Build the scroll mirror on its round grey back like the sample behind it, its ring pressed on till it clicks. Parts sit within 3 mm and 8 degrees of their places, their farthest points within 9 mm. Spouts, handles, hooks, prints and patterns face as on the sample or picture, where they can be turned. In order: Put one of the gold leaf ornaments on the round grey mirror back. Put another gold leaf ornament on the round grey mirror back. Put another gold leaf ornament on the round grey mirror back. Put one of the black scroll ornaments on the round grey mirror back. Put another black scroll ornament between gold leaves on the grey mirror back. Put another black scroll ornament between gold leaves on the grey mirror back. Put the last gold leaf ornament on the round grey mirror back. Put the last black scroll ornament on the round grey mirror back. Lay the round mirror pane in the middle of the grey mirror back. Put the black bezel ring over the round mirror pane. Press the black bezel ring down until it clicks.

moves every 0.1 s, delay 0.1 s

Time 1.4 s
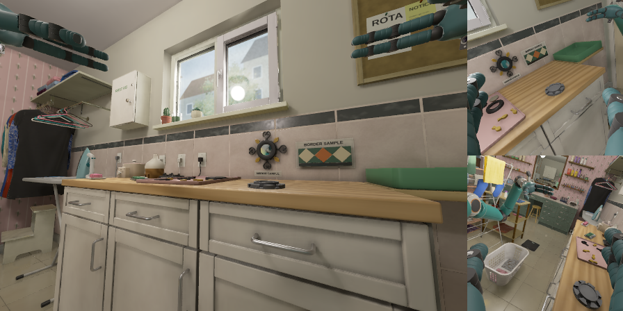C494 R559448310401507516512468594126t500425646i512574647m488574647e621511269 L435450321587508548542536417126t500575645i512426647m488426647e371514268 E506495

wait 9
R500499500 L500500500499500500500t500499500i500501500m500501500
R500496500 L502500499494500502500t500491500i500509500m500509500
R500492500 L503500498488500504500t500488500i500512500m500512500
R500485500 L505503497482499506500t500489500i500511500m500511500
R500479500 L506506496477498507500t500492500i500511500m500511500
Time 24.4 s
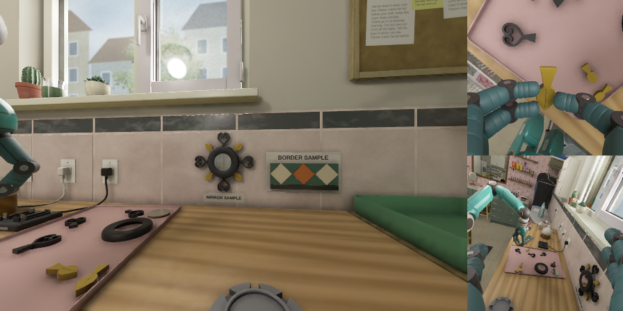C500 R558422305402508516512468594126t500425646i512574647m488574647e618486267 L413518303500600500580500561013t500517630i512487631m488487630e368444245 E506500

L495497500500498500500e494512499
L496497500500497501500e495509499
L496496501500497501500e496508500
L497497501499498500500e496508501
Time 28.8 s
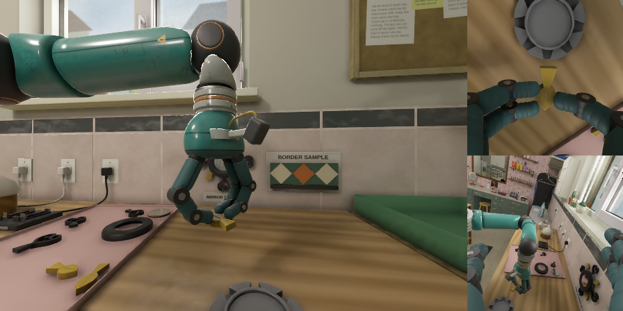C500 R558422305402508516512468594126t500425646i512574647m488574647e618486267 L493525309500600500424500435013t500517630i512487631m488487630e418473306 E506500

hold
hold
L500507500
L500515500
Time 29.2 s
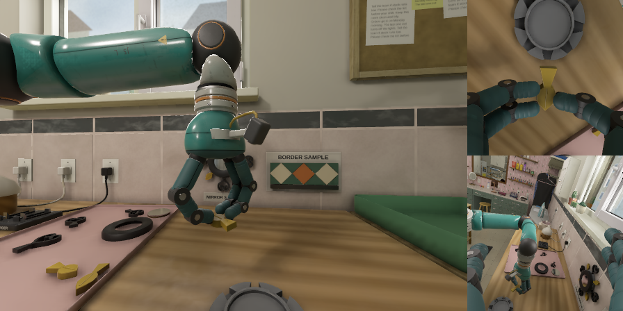C500 R558422305402508516512468594126t500425646i512574647m488574647e618486267 L493526310500600500424500435013t500517630i512487631m488487630e418473306 E506500

L500523500
L500526500
L500524499499499500500
L500520500
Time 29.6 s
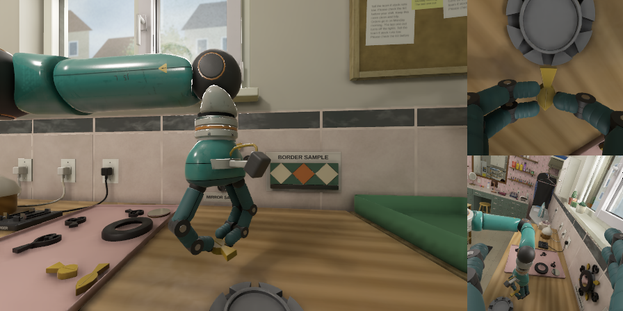C500 R558422305402508516512468594126t500425646i512574647m488574647e618486267 L493538309500600499425499434013t500517630i512487631m488487630e418479306 E506500

L500516500
L500511500
hold
hold
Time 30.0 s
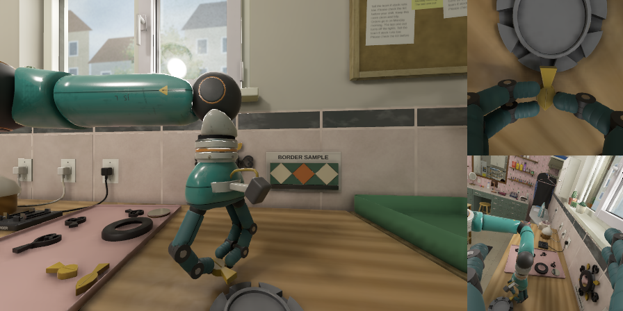C500 R558422305402508516512468594126t500425646i512574647m488574647e618486267 L493542309500600499425500434013t500517630i512487631m488487630e418482306 E506500

L500500500
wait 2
L501502499499500501500
L501504499498500503500
L501505499498500503500
L501505499499500502500
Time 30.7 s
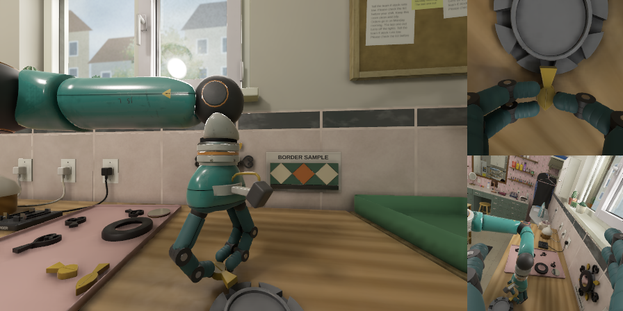C500 R558422305402508516512468594126t500425646i512574647m488574647e618486267 L493543309497600497425496434013t500517630i512487631m488487630e420483307 E506500

L500506499
L500506500
L501506500
L501505500
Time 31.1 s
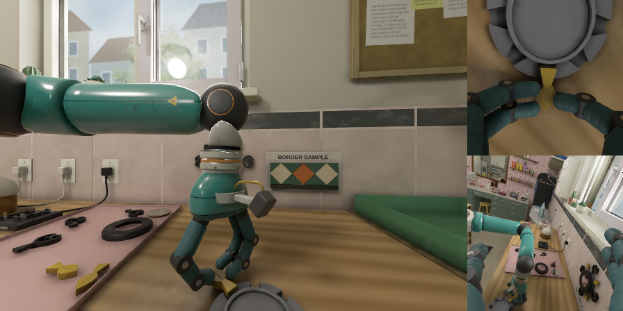C500 R558422305402508516512468594126t500425646i512574647m488574647e618486267 L493545309496600497425495434013t500517630i512487631m488487630e421484307 E506500

L500505500
L500505500
L500504500
hold
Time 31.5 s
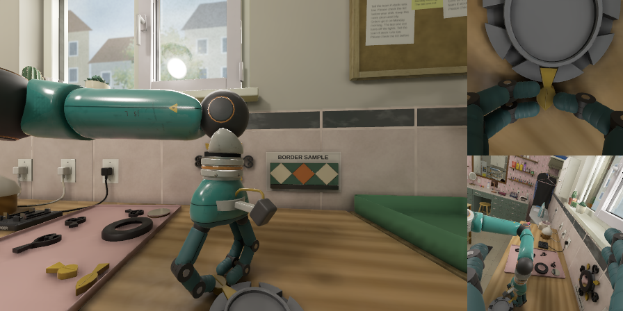C500 R558422305402508516512468594126t500425646i512574647m488574647e618486267 L494547309496600497425495434013t500517630i512487631m488487630e421485307 E506500

hold
Lt500497499i500503499m500502499
L499500500t500500501i500501500m500501500
Lt500502500i500498500m500498500
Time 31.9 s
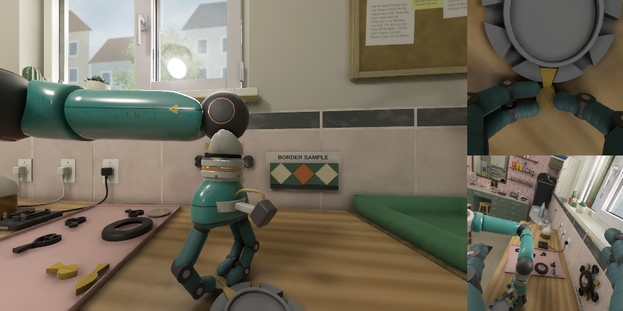C500 R558422305402508516512468594126t500425646i512574647m488574647e618486267 L494547309496600497425495434013t500517629i512487631m488487631e421485307 E506500

Lt500503500i500497500m500497500
Lt500505500i500495500m500495500
L500499500t500508500i500491500m500491500
L500493500t500511501i500487500m500487500
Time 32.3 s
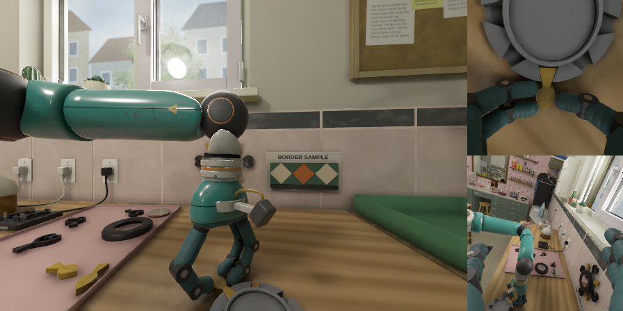C500 R558422305401508516512468594126t500425646i512574647m488574647e618486267 L493547309496600497425495434021t500521630i512483631m488483631e421485307 E506500

L498485500500499499500t500508501
L491477502505497497500e485483497
L481473506510494495500t500501500e471479492
L468477514516490491500t500500499
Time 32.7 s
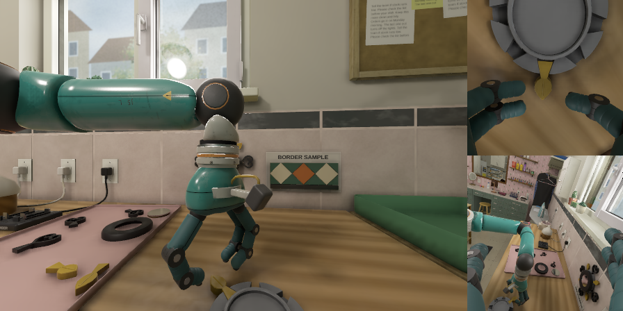C500 R558422305401507516512468594126t500425646i512574647m488574647e618486267 L491540310499600502427501432041t500530631i512472631m488472631e414479305 E506500

L458486523519487489500
L451493526515484493500
L448496523507483497500
L447498512502483499500
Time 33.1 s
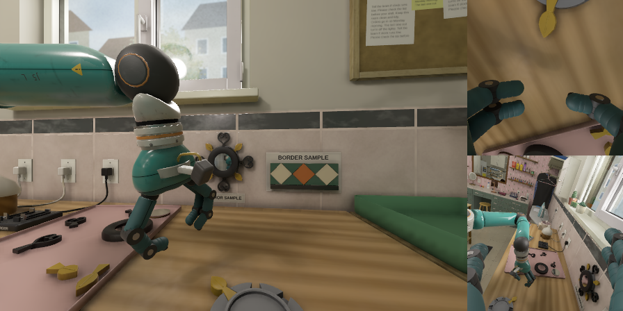C500 R558422305402508516512468594126t500425646i512574647m488574647e618486267 L472534320508596526444526421041t500530630i512471631m488471631e391475293 E506500

L446501499499483500500
L448502488494484501500
L453504483489486502500
L462507485489490502500e482487476
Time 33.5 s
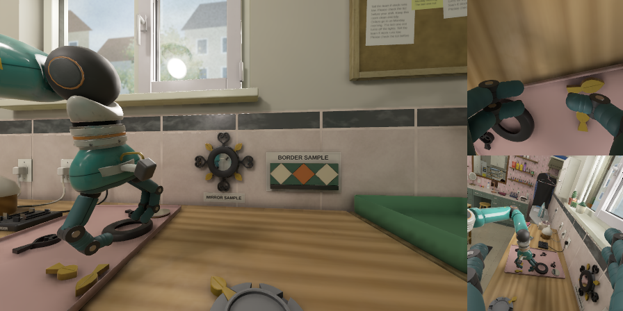C500 R558422305401507516512468594126t500425646i512574647m488574647e618486267 L449535318502598522465521409041t500530630i512471631m488471631e376470279 E506500

L470509490493492501500
L480512495496494500500
L489514498498497500500
L495509500
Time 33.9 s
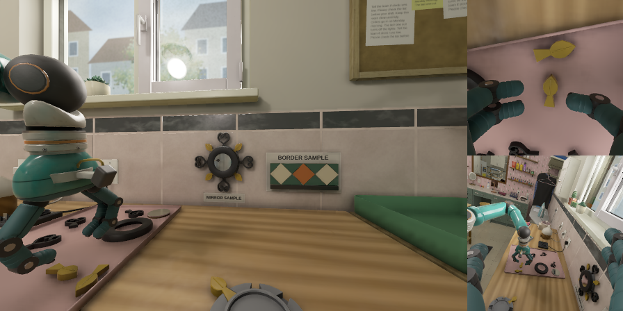C500 R558422305402508516512468594126t500425646i512574647m488574647e618486267 L437539314500599512476512404041t500530630i512471631m488471631e372469272 E506500

hold
hold
L502505500495500499500t500495500i500505499m500504500
L502509500490500499500t500494500i500506499m500505500
